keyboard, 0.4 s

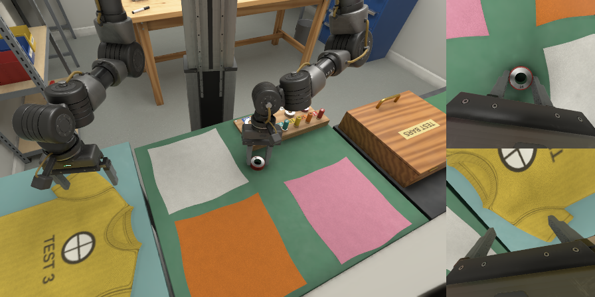R -330 528 325, 0 100 0, -99 0 -12, 110. L 124 589 450, 0 96 -26, -100 0 -1, 45. Base. Camera 1406, 2 76 65, 100 -2 0

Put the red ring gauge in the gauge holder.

L> a9 r36 w5 q1 x6
